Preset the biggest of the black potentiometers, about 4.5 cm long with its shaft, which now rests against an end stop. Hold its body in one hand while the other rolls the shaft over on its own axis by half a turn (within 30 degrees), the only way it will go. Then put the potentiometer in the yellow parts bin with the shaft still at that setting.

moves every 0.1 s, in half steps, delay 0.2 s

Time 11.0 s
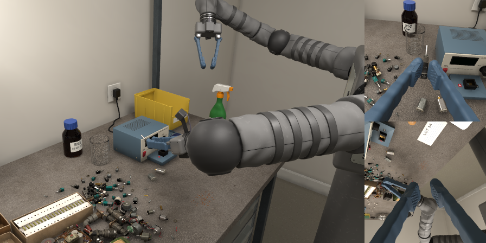C524 R525569538503584446600498503018e599547572 L479619481427532560565507576009e512561369

R488498509497536474500 L594446589517532534500e493524558
R489498510497536474500 L593446587515530535500e495520562
R487498511497536475500 L593446586515530535500e496514565
R486498509497536475500 L592448584514530533500e497508567
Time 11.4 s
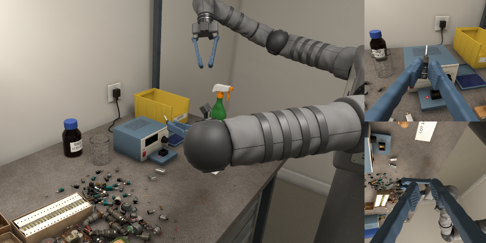C524 R523569540504582443596482481018e597547571 L495609497435512575576515564009e511565378

R486498509497536474500 L583454576513528529500
R486500509497536474500 L573460565511524526500
R489500510496536472500 L556468550507518521500
R488500509494536472500 L541476536505514515500
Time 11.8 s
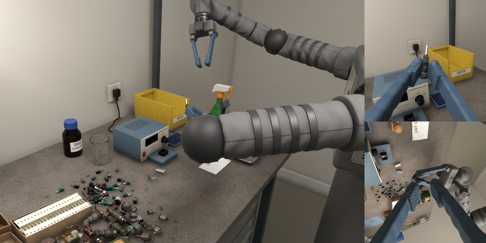C524 R520568541504580441586467461018e595546569 L511600512448493585582526552009e510567390

R488500507496536472500 L525486521
R488508502497534474500 L510494509501504504500
R491530482498528477500
R495554462498520484500
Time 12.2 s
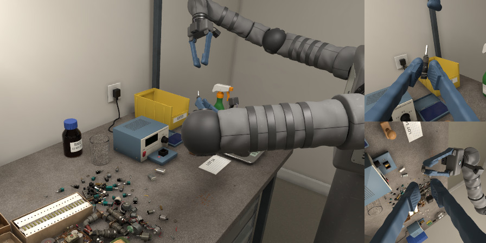C524 R518568543504578437569452445018e592545566 L519596519457485589583533545009e510567396

R499566449499512492500
R501562449
R501550457
R501538468
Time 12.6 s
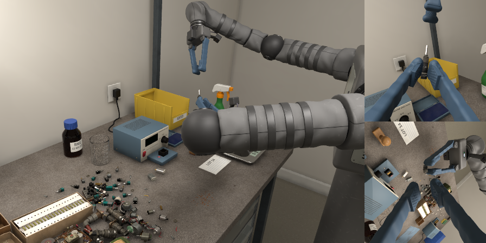C524 R517576538505577436555445437018e592553566 L519595519458485589583533545009e510567396

R501522480
hold
hold
hold
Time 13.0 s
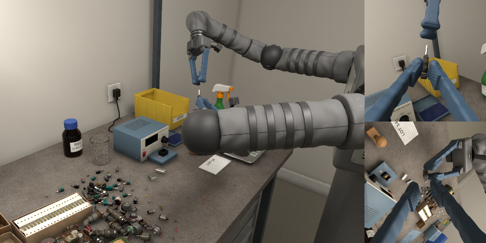C524 R517583532504577436554445437018e593562567 L519595519458485589583533545009e510567396

R500508494
R502516487497500499500
R501524480
R502528476
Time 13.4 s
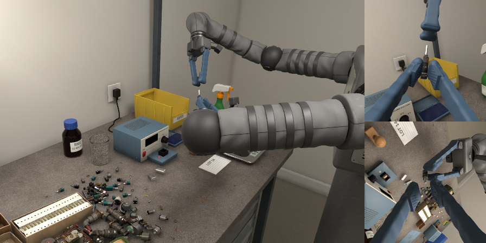C524 R518584531504577436554445437018e593563567 L519595519458485589583533545009e510567396

R502526476
R501524478499498498500
R501518485
R500514489
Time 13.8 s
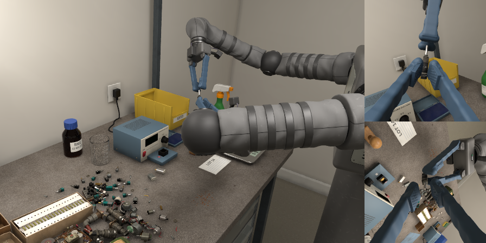C524 R518588527504576435554444437018e593567566 L519595519458485589583533545009e510567396

hold
hold
hold
R500500500500500500482
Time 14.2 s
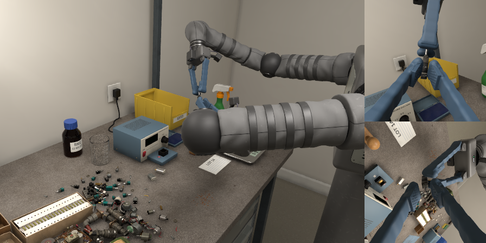C524 R518591525505576435554443438018e593569565 L519595519458485589583533545009e510567396

hold
hold
hold
hold
hold
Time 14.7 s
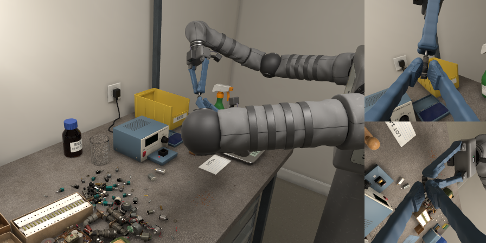C524 R518591525505576435554443438002e593570565 L519595519458485589583533545009e510567396

R500500500499498503500
R500500500499484515500
R500500500498466529500
R500500500496444548500
R500500500495426563500
R500500500496412576500
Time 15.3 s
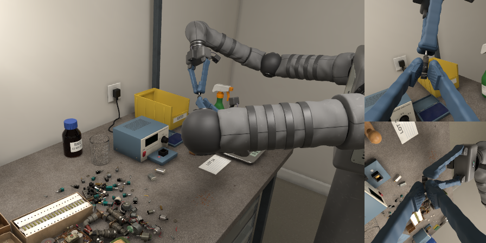C524 R518591525505576435567449446002e593569566 L519595519458485589583533545009e510567396

R500500500494402583500
R500500500493398587500
R500500500493396587500
R500500500494396589500
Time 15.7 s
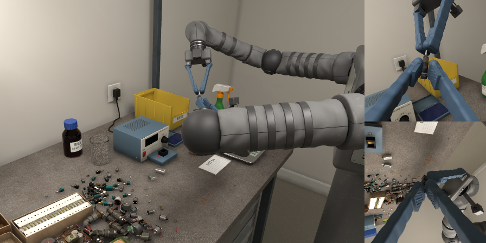C524 R518591525505576435599487493002e594566567 L519595519458485589583533545009e510567396

R500500500494396589500
R500500500492396590500e504492505
R500500500492396590500e503494503
R500500500494396589500e503492503
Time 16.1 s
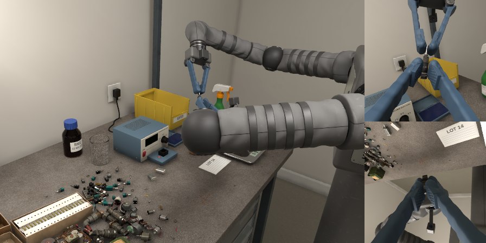C524 R518591525505576435578538550002e595563568 L519595519458485589583533545009e510567396

R500500500493396587500e503488503
R500500500495400585500e503488503
R500500500494408579500e503490503
R501500502494424566500e503494503
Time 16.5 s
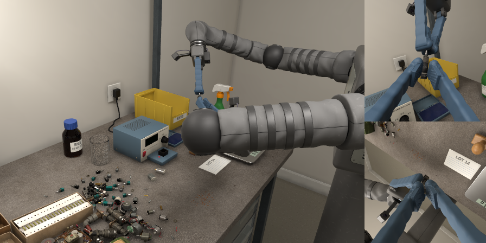C524 R518591525505576435507564576002e596562569 L519595519458485589583533545009e510567396

R500500500495440551500
R500500500498462530500
R500500500499482515500
hold
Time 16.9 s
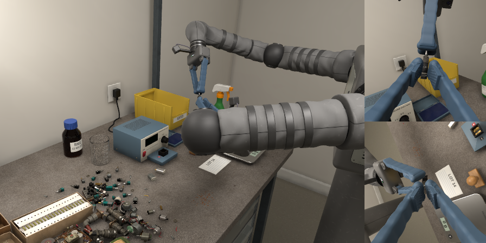C524 R518591525505576435451559565002e596560570 L519595519458485589583533545009e510567396

hold
hold
R500500500498484513500
R500500500498466529500
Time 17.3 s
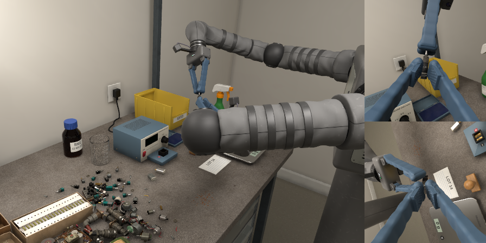C524 R518590525505576435446557562002e596560570 L519595519458485589583533545009e510567396

R500500500497446546500
R500500500496436555500
R500500500496438553500
R500500500497448544500
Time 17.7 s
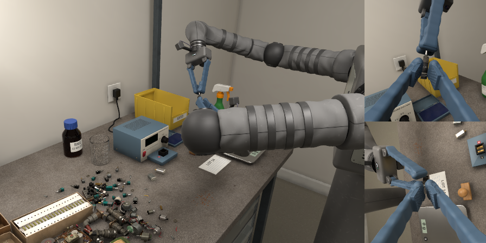C524 R518591525505576435425546547002e596559570 L519595519458485589583533545009e510567396

R500500500498468529500
hold
hold
hold
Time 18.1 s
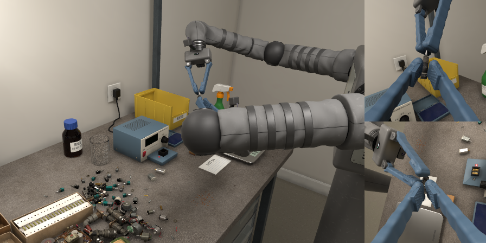C524 R518591525505576435406526523002e596558570 L519595519458485589583533545009e510567396

hold
L500500500500500500521
hold
hold
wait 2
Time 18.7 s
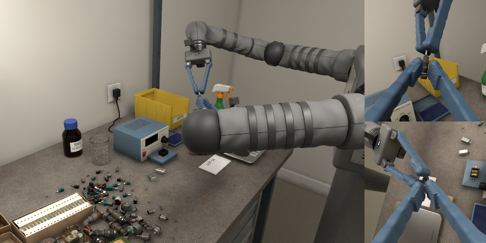C524 R518591525505576435406525522002e597558570 L519595519458485589583533545018e510567396

hold
R500492506 L502504495500500500515
R499482515 L507510483
R497476527502504499500 L513520466
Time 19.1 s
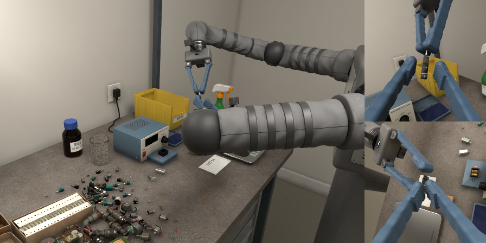C524 R518591525505576435406525522002e597559570 L519595519458485589583533545035e510567396

R492478537503514497500 L517528447e502516465
R488488543503524497500 L519534436e503518456
R483500547505536496500 L522536432e505520454
R481512547508542497500 L519532440
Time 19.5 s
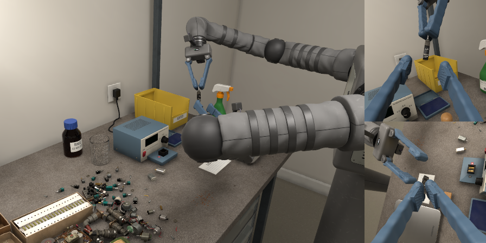C524 R517587530503577436407526527002e597556570 L521599513458485589583533545045e511569392

R481514547508546497500 L515526454
R480514550508546497500 L510518469
R480516552507546495500
R480514552507548495500
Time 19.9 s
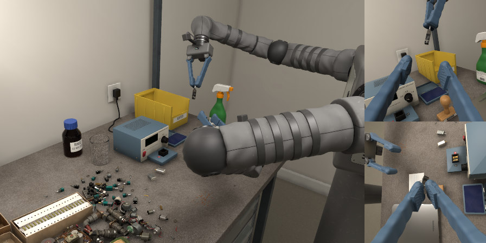C524 R514588538489579440417526549002e601558574 L524604503458485589583533545045e512572385

R480516550507548495500e524522515
R480516552508548497500e524522513
R480516550508546497500
R480514552507546495500
